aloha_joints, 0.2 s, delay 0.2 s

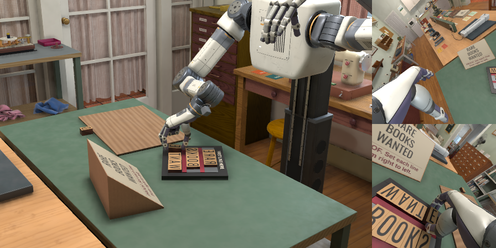R joints 37 17 -65 102 -2 -108 92, 510 -72 46, 7 -5 -100, 81 -58 9, 40, tips 15 18 124, 24 73 126, 7 74 125, -10 41 59, -22 41 54. L joints 115 70 -72 108 88 -98 37, 478 346 500, 0 0 -100, -100 0 0, 96, tips 15 12 123, 21 -106 124, 4 -106 125, -13 -107 122, -28 -104 102. Torso joints 798. Base. Camera 1408 1172 744, -56 -74 -37, -80 60 1
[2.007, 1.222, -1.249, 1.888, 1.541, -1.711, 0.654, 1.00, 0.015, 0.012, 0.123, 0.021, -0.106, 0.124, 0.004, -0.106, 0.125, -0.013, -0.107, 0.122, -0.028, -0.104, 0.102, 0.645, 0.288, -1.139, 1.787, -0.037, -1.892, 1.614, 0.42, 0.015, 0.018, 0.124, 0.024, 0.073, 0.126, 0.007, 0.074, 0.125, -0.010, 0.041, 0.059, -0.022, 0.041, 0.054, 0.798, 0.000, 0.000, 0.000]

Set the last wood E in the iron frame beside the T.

[2.007, 1.221, -1.249, 1.888, 1.541, -1.711, 0.654, 1.00, 0.015, 0.012, 0.123, 0.021, -0.106, 0.124, 0.004, -0.106, 0.125, -0.013, -0.107, 0.122, -0.028, -0.104, 0.102, 0.638, 0.282, -1.108, 1.763, 0.009, -1.868, 1.599, 0.27, 0.016, 0.025, 0.124, 0.024, 0.071, 0.125, 0.007, 0.071, 0.124, -0.010, 0.041, 0.060, -0.021, 0.041, 0.054, 0.798, 0.000, 0.000, 0.000]
